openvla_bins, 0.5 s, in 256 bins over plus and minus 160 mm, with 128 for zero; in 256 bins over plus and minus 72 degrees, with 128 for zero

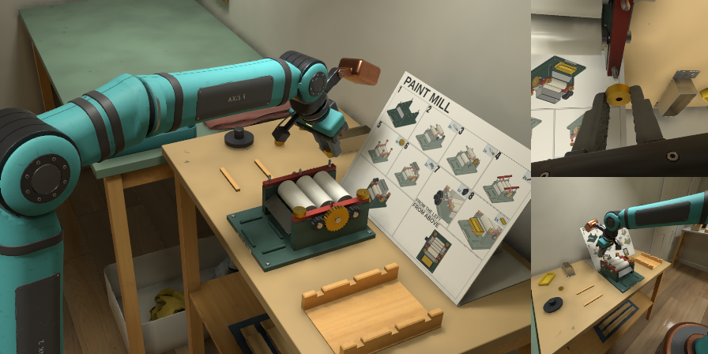R 138 -62 1390, 33 55 76, -70 -40 59, 23. Camera 844, 1 -84 -55

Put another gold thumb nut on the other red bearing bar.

128 130 129 128 127 128 3
